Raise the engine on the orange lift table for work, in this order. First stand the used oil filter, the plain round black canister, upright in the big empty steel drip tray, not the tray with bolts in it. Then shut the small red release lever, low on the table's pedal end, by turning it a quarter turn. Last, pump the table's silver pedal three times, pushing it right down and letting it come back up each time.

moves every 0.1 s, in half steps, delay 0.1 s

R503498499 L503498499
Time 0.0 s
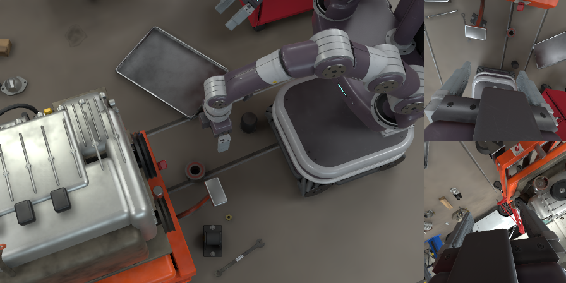C566 R522831496430555455528463412094e574731516 L516828397500600500466500594094e577738403

R503506499501500494500 L511502483
R501520498503498484500 L525506459502498501500
R503532495505496476500 L536508435504498502500
R503540495506496470500 L545508417504498500500
R505546494508498466500 L551510409504498500500
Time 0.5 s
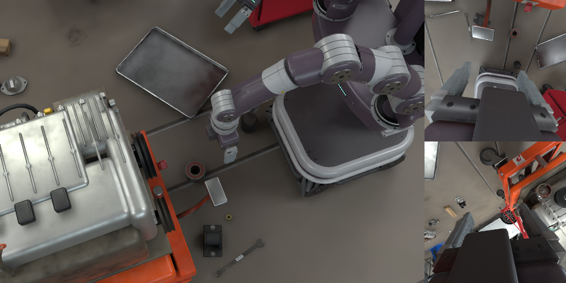C566 R522836495438564455525461411094e572731515 L522830387499600501465498594094e579736399

R506550492509498464500 L553510410503496499500
R507550490509498464500 L558510413503496499500
R507550490509498464500 L560510414502496501500
R510550489510498465500 L561508416502496501500
R512554488512498466500 L563508417502496501500
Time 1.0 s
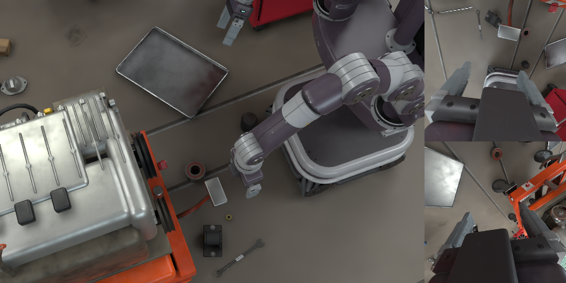C566 R523850493464584459514461409094e561733512 L536833363499600505462495592094e586734386

R514558485512500466500 L565510418
R518560482514502467500 L563508422499498502500
R521564479514502467500 L558506432499496502500
R524568478516502468500 L548506448
R529574477516502468500 L528504469500498500500
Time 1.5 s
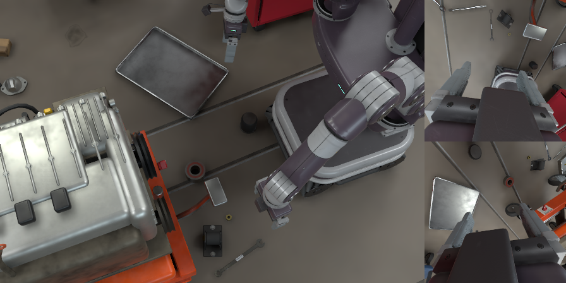C566 R528867488493595470503470405094e546742505 L552836344497600506459493591094e594734374

R533580474516504468500 L512500488
R536584471518504469500
R542586469519504471500
R544584470519504471500 L500498500
R544582470519504471500
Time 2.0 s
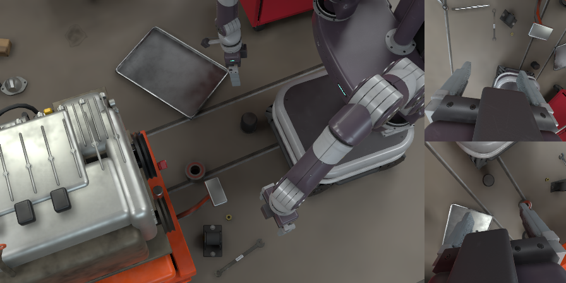C566 R538890481521597485494486401094e531761491 L555836341497600506459493591094e596734372

R538570476519504476500
R530552484515504483500
R518530491510502489500
hold
hold
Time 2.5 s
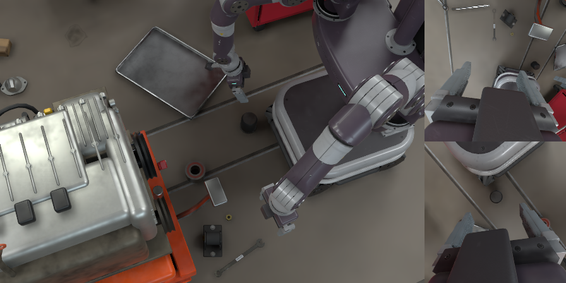C566 R545904476538593497491500400094e529780478 L555836341497600506459493591094e596734372

R502498501
hold
hold
L502496501
hold
hold
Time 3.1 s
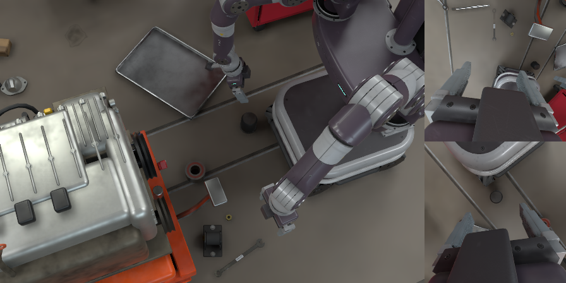C566 R545904476537593497491500400094e529780478 L555836341497600506459493591094e596734372

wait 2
R500506500e500508500 L502506501e498506499
R500516500e500518500 L502516501e498518499
R500528500e500530500 L500528500e500532500
R500538500e500540500 L500538500e498540499
R502550501e500550500 L502548501e497546496
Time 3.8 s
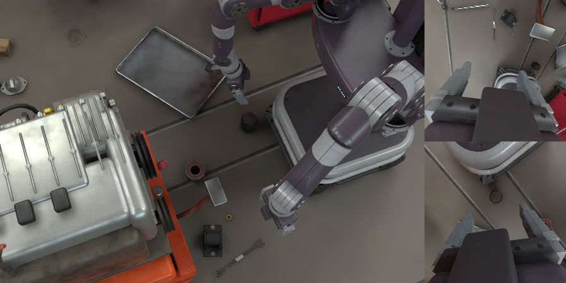C566 R545908476537593497491500400094e529784478 L555840341497600506459493591094e596737372

R502552501e498554499 L502550501e497548496
R502542501e500544500 L502542501e498542499
R500536500e500538500 L499536502e500540500
R500538500e500540500 L501538503e500542500
R500542500e500544500 L502542501e498544499
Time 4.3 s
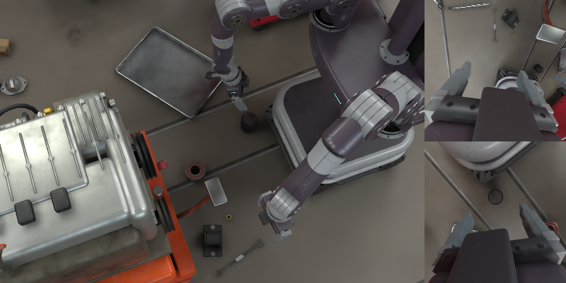C566 R545920476537593497491500400094e528796478 L555852341497600506459493591094e595749372

R500538500e500540500 L502538501e500542500
R500538500e500540500 L502538501e500542500
R500540500e500542500 L500540500e498542499
R500538500e500540500 L500538500e498540499
R502536501e500538500 L500536500e500538500
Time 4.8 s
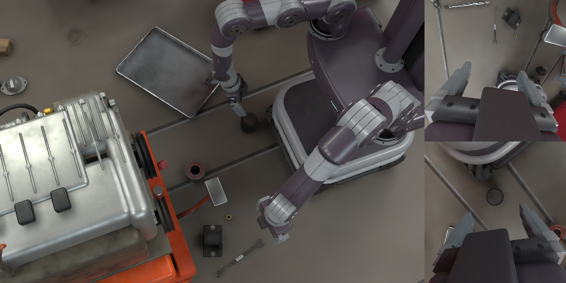C566 R545932476537593497491500400094e528809478 L555864341497600506459493591094e595762371

R502536501e500538500 L502536501e500538500
R500536500e500538500 L502536501e500538500
R500536500e500538500 L502534501e500538500
R500536500e500538500 L500534500e500540500
R502538501e500540500 L500536500e500540500
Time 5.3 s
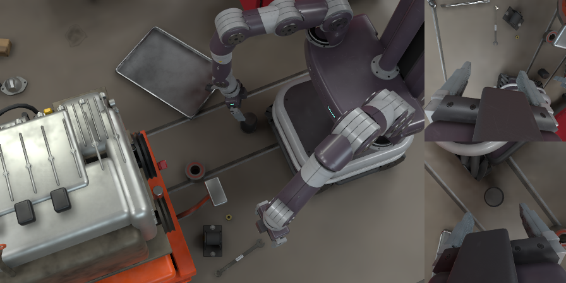C566 R545941476537593497491500400094e528817478 L555873341497600506459493591094e595770372

R500532500e500534500 L500532500e502536501
R500520500e502522501 L502522501e503530504
R500508500
hold
hold
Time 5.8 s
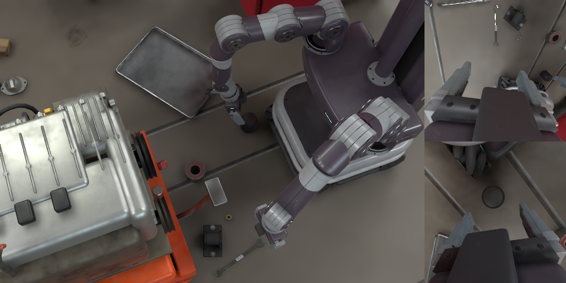C566 R545948476537593497491500400094e529824478 L555880341497600506459493591094e596778372

hold
hold
R510524503
R520552505
R526570506
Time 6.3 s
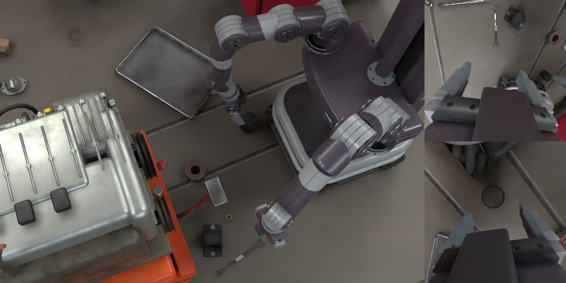C566 R546950476537593497491500400094e529826478 L555880341497600506459493591094e596778372

R527574504
R525570503
R521560502
R518550500
R516542499
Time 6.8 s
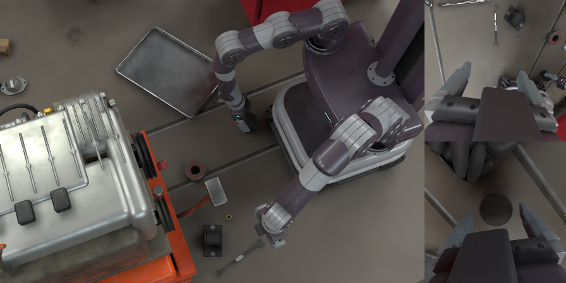C566 R554970477538593497491500400094e530847477 L555880341497600506459493591094e596778372

R516538499
R513534500
R507520499
hold
hold
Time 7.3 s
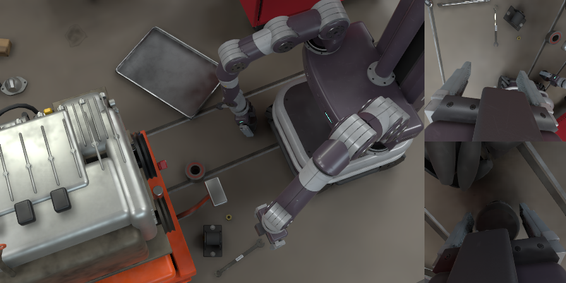C566 R557978477538593497491500400094e532854477 L555880341497600506459493591094e596778372

R500498500500500500460
R500498500500500500460
R500498500500500500460
R500498500500500500490
R500498500499500502490
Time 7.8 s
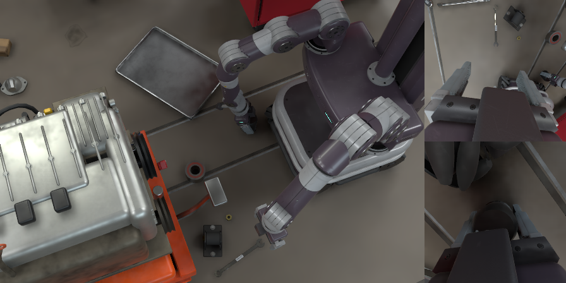C566 R557978477538593497491500400069e532854477 L555880341497600506459493591094e596778372

R500498500499500502490
hold
hold
hold
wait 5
R487466494
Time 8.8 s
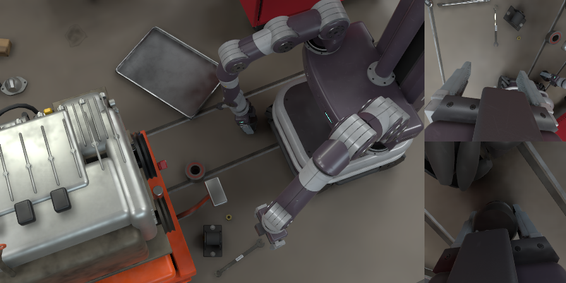C566 R557978477537593497491500400069e532854477 L555880341497600506459493591094e596778372

R474436485
R456426472
R444430464
R445440466
R457456474
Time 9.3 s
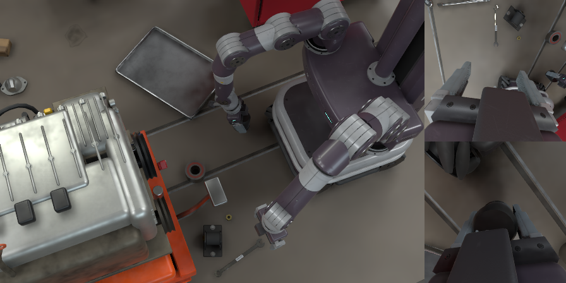C566 R546963471537593497491500400069e530840474 L555880341497600506459493591094e596778372

R477476484
hold
hold
hold
hold
R488488510500512500500
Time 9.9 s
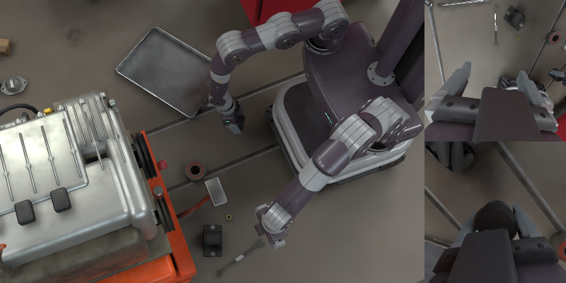C566 R542959468537593497491500400069e530835472 L555880341497600506459493591094e596778372

R475476519500524500500
R465468525499532502500
R464468529500536500500
R463468531500540500500
R464468533500540500500
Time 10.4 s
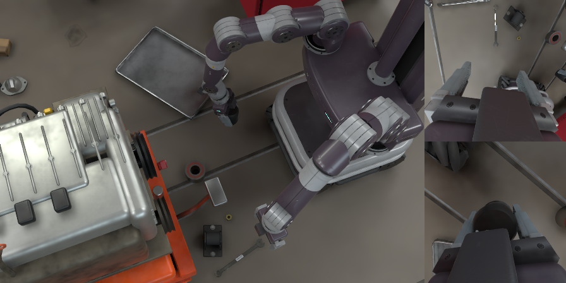C566 R535953474535593487466500406069e528830481 L555880341497600506459493591094e596778372

R464468533500538500500
R464470533500538500500
R464472533500538500500
R464474532500538500500
R464482533500538500500
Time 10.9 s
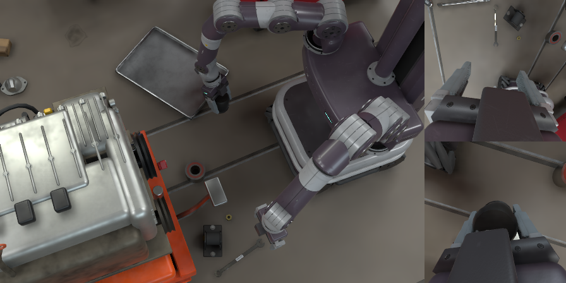C566 R524945483527593475432500427069e526823497 L555880341497600506459493591094e596778372

R467490535500540500500
R467496535500540500500
R467496535502538501500
R467498535502538501500
R467498535499538502500
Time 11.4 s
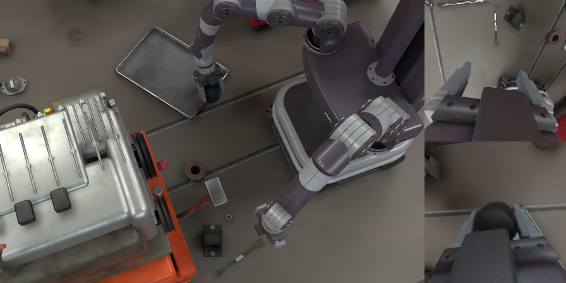C566 R516944491518593468412501452069e527823506 L555880341497600506459493591094e596778372

R468496538499538502500
R468496538500538500500
R466496537500538500500
R469498536500540500500
R468500538502540501500
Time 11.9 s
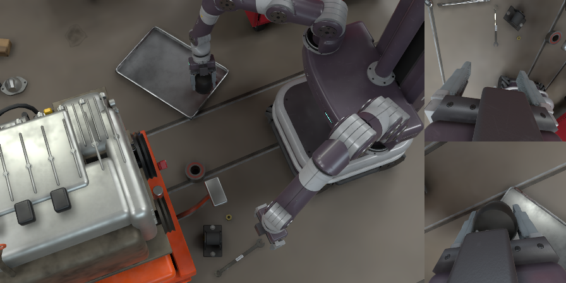C566 R507944502504593463400500490069e528824517 L555880341497600506459493591094e596778372

R470506539502538501500
R473514538500538500500
R472522540499540502500
R473526538499540502500
R474526539500538500500
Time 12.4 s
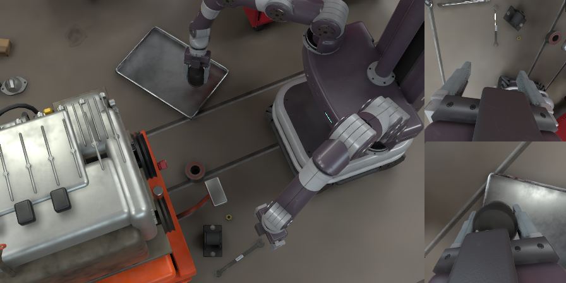C566 R499950512491593464404500526069e530831524 L555880341497600506459493591094e596778372

R476526540500538500500
R476524540501538503500
R474524539501538503500
R477530538499538502500
R481556529499528502500
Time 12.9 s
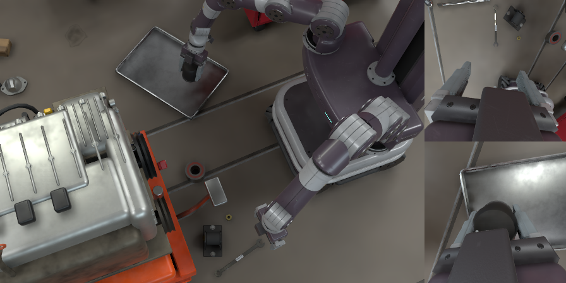C566 R493957521480593469417500555069e531838528 L555880341497600506459493591094e596778372

R489580517500516500500
R494578508502508501500
R498558504
R497540501501500503500
R498528499
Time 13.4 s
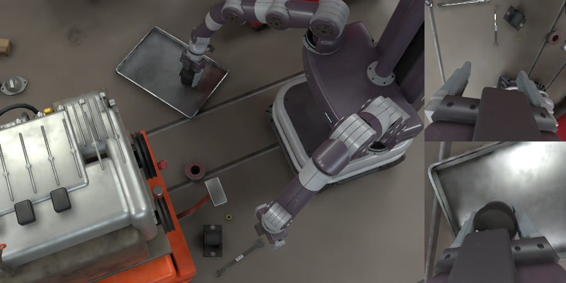C566 R491976525476593471424500564069e537861527 L555880341497600506459493591094e596778372

R500512500
hold
hold
R500498500
hold
hold
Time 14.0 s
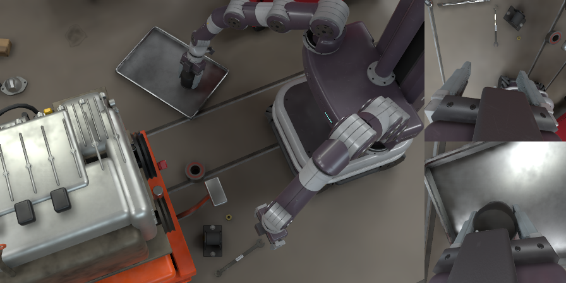C566 R491978525476593471423500564069e538864527 L555880341497600506459493591094e596778372

R500498500500500500525
hold
hold
hold
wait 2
R505466507
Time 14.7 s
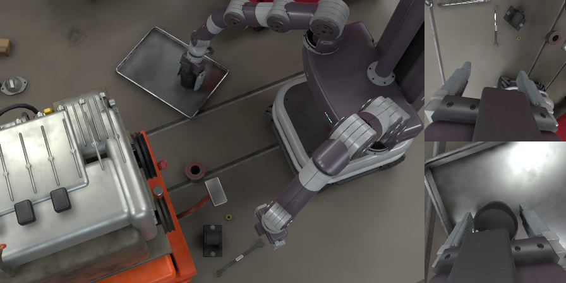C566 R491978525476593471423500564094e538864527 L555880341497600506459493591094e596778372

R514432513
R515404519 L500498500
R519398511497500501500
R509410473488506503500
R495432428476514504460
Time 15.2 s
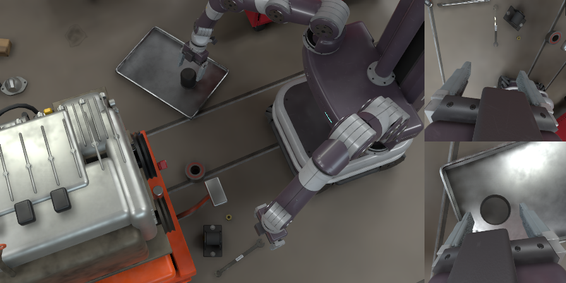C566 R494961528475592471424500565094e534843532 L555880341497600506459493591094e596778372

R486452402470518507460
R483460394467518508468
R482462391466520510500
R483462389466520510500
R485462390467520513500e482498451
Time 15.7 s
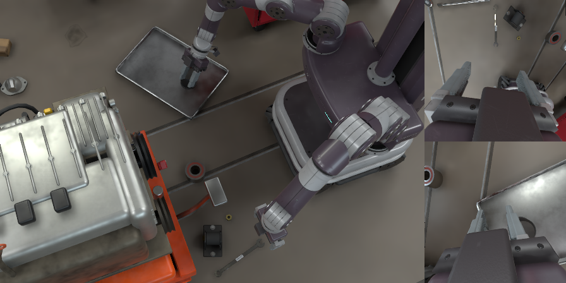C566 R490948505464581454434512575042e530833524 L555880341497600506459493591094e596778372

R485460390467520513500e480500446
R487460391467522513500
R488458392467522513500
R492456394469522514500
R494456395469522514500
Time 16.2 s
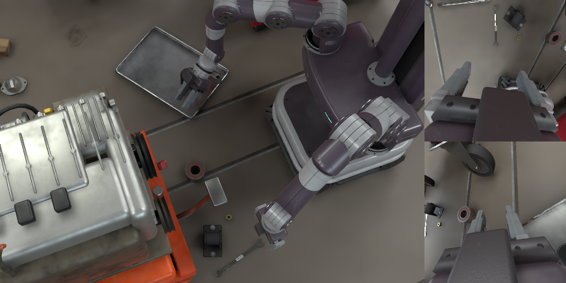C566 R486938476446562443448528581042e526832508 L555880341497600506459493591094e596778372

R493454396469524514500
R496452398469524514500
R500450400471522515500
R504450402471522515500
R505450404471522515500
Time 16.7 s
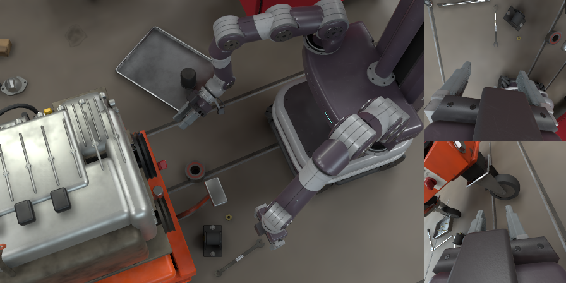C566 R484925447426537444462546581042e529834476 L555880341497600506459493591094e596778372

R505448407471522515500
R509448409469522514500
R513446410469522514500
R515446414471522515500
R516446421473522514500
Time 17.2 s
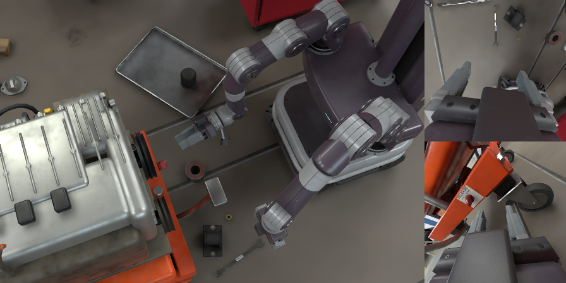C566 R486914425413516453471561574042e540835454 L555880341497600506459493591094e596778372

R516454436477518511500
R511464454482514509500
R507480477491508505500
R504492493
hold
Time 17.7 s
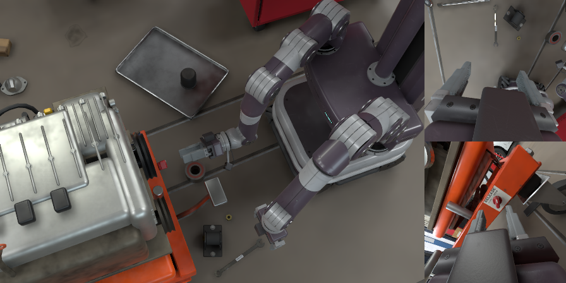C566 R489904410407500464475570566042e552835439 L555880341497600506459493591094e596778372

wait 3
R499498502
hold
R499498502
hold
hold
R476504486
R451508474500502500500
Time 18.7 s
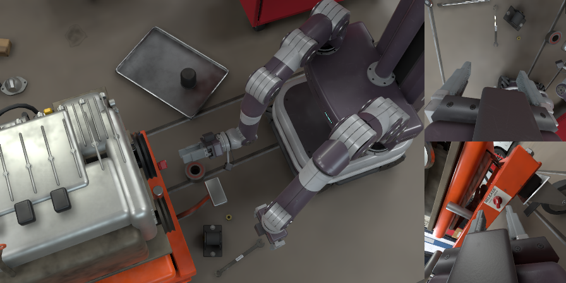C566 R488904410407500464475570566042e552835439 L555880341497600506459493591094e596778372

R443508472500504500500
R448504474
R456502481
R467498486
R481498493
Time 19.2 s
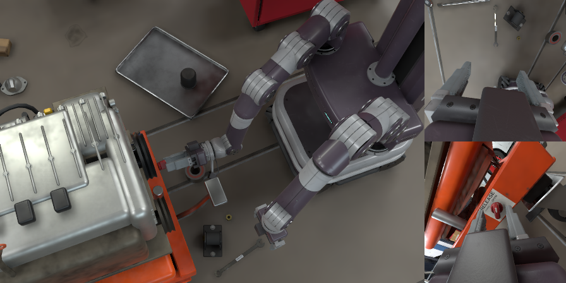C566 R474906403406500466476570567042e550842442 L555880341497600506459493591094e596778372

hold
hold
R500498500500500500460
R500498500500500500460
R502498501500500500477
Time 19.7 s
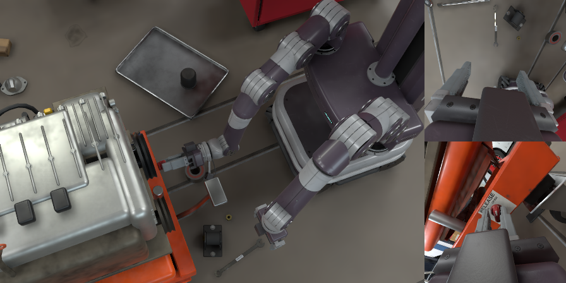C566 R472906403406500467476570567011e549843443 L555880341497600506459493591094e596778372

hold
hold
hold
R502492496521500508500
R502492496547500518500
R502492496572500526500
